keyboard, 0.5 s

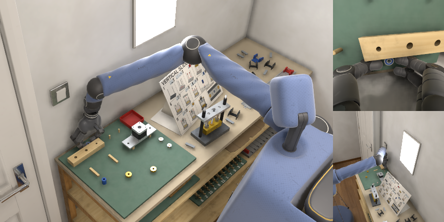R -290 1467 1327, -16 99 -3, -76 -15 -63, 27, tips 0 -25 158, 15 24 160, -15 24 160. Base. Camera 2334, 4 68 73, 100 -6 0

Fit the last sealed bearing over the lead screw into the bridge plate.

> x16 thumb 0 4 0 index 0 -7 0 middle 0 -7 0
